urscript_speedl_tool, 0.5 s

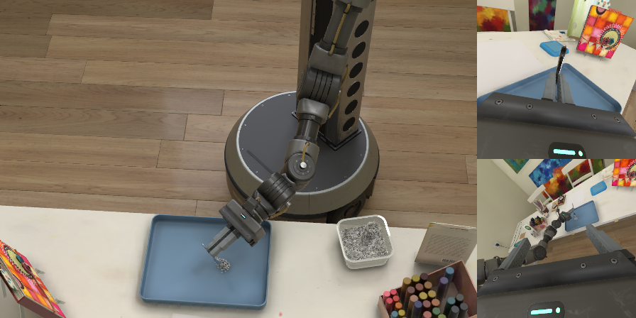R -175 1249 1497, 24 40 -88, -91 40 -7, 110. L -103 1645 973, -74 27 -62, -64 1 77, 6. Camera 1754, -2 80 60, 100 3 0

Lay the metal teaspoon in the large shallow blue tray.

speedl(in_tool([0.000, 0.000, 0.000, 0.00, 0.00, 0.00]), a=5) # right
rq_move(0) # right
speedl(in_tool([-0.025, 0.033, -0.020, -0.29, -0.81, 0.36]), a=5) # left
rq_move(254) # left
